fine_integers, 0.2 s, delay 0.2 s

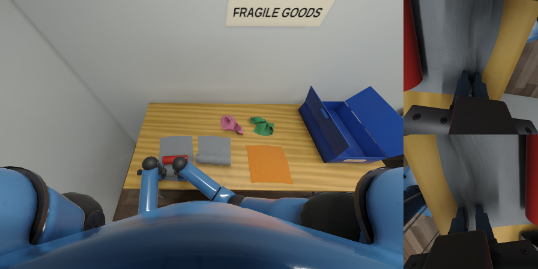R 323 105 13, 0 0 -100, 100 -1 0, 19. L 324 248 13, 0 0 -100, -100 2 0, 10. Base. Head 0 58. Camera 98 -1 866, 53 0 -85, 0 -100 0
32345,10527,1321,-22314,-22114,0,1941,32435,24783,1328,-21952,22433,19,976,0,0,0,-13,10110

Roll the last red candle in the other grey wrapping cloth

32371,10512,1001,-22332,-22123,3,1926,32366,24796,1002,-21951,22439,30,1905,3,-9,-2,-10,10110
